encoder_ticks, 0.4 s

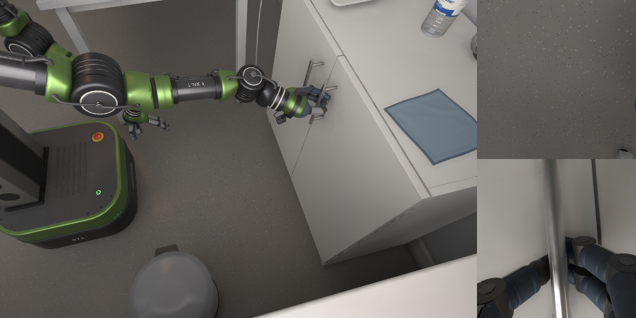R joints -3 50 31 -74 -35 -23, 941 -226 682, 91 16 -38, -17 99 0, 0, tips 0 1 142, 12 3 145, -12 3 145. L joints -25 2 67 11 -94 23, 384 71 304, 22 0 -97, -97 0 -22, 126, tips 0 75 145, 12 -74 147, -12 -74 147. Torso joints 329. Camera 571 -688 1304, 12 47 -87, 97 -24 1
2018,2615,2404,1211,1649,1787,0,0,1,142,12,3,145,-12,3,145,1763,2068,2812,2174,984,2313,126,0,75,145,12,-74,147,-12,-74,147,329

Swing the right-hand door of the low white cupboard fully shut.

2018,2606,2422,1223,1647,1773,30,0,-24,145,12,23,146,-12,23,146,1763,2067,2812,2174,984,2313,126,0,75,145,12,-74,147,-12,-74,147,329
